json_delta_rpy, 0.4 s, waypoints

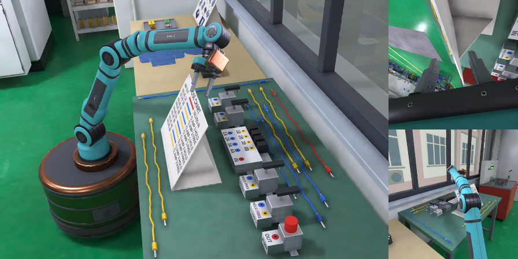R 853 -273 285, -13 -64 -75, 75 43 -50, 50. Base. Camera 1336 -1521 1001, -32 77 -55, 94 34 -7

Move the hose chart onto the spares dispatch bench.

{"arm": {"position": {"x": -22.9, "y": -12.3, "z": -43.1}, "rotation": {"roll": -0.4, "pitch": -0.1, "yaw": 0.0}}}
